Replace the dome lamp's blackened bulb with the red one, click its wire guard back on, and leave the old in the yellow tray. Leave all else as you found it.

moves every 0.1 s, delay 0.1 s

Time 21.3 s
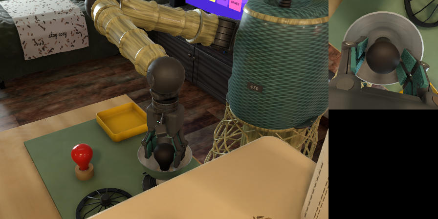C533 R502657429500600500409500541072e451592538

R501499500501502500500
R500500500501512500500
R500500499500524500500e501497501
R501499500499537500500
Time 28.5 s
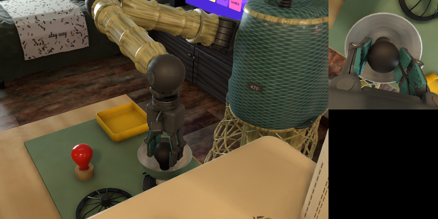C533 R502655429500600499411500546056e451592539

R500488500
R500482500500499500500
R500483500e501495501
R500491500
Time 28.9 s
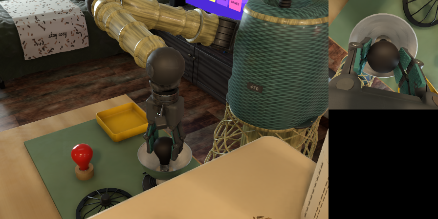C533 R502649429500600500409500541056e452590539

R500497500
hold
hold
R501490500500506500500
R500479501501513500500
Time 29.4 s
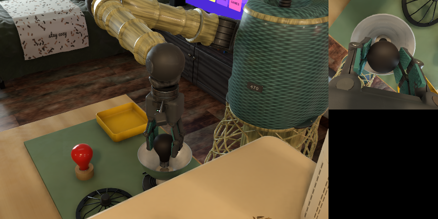C533 R502647429500600500410500544056e452589539

R498470505502520502500e507481504
R496467510503527503500e508478507
R491475520505531505500e507476512
R486487530507532508500e505477515
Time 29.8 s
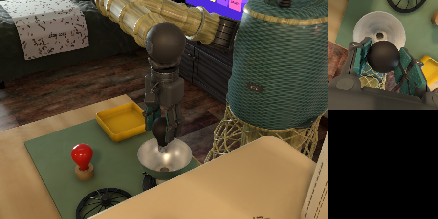C533 R500635434497600505434494575056e455579543

R483497536509532511500e504479517
R482502539510532513500e505480516
R482504541509531514500e507478517
R482504541508531515500e515466518
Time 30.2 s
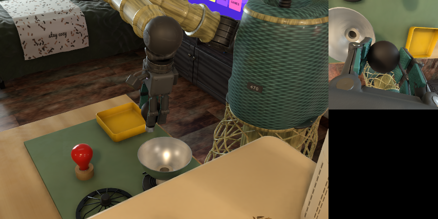C533 R493634448487597520473477593056e456573548

R481504542508530517500e519463517
R482504541507529519500e525460514
R481509540505529520500e524465511
R482512539504529521500e517476508
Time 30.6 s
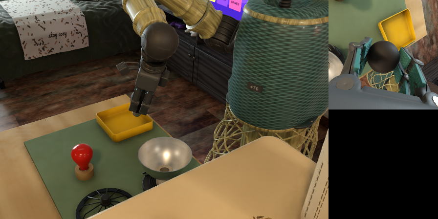C533 R483637469474588539530469590056e466554558

R482518538503528522500e512485504
R483524536502526523500e511489499
R486528533501524523500e510492495
R487529529500521521500e508495491
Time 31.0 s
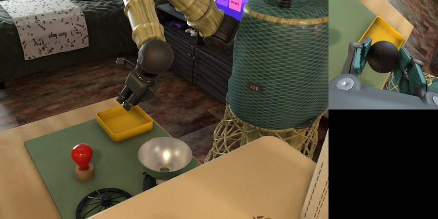C533 R476645483466579552567482572056e469550559

R490524522500516517500
R494517516500511512500
R497509508500505506500
hold
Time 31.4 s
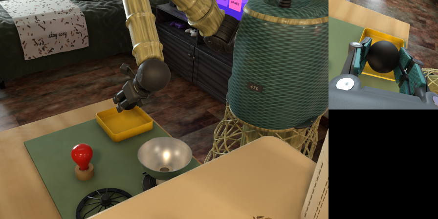C533 R472655492461571559584500555056e473548555

R500500500500500500500
hold
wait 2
R498508504
R495515509
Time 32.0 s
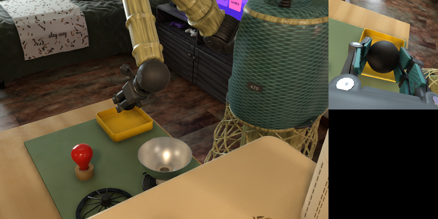C533 R472655492461571559584500555056e473548555

R493521514e489510505
R492524514e487512505
R494524510e490511500
R498522505e494509494
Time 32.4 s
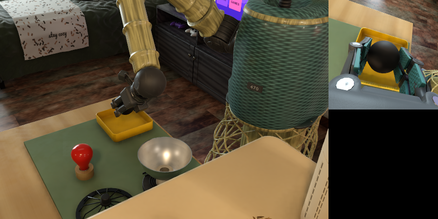C533 R469664497461571559584500555056e469552557

R502517499e497508491
R504513495e499507489
R505512493e499506488
R505512493
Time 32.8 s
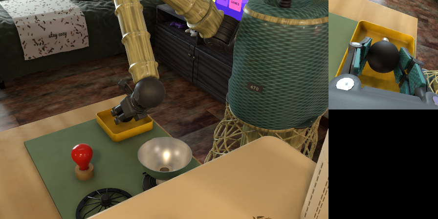C533 R469671497461570560584500555057e467555553

R504512494
R504512495
R502508497
hold
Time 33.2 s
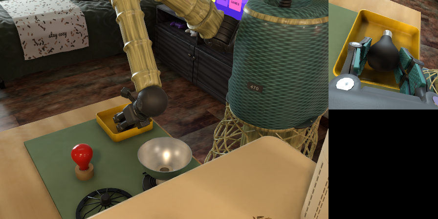C533 R471676494461570560584500555057e468557547

hold
R500501500499500499523
hold
R500501500500500500500
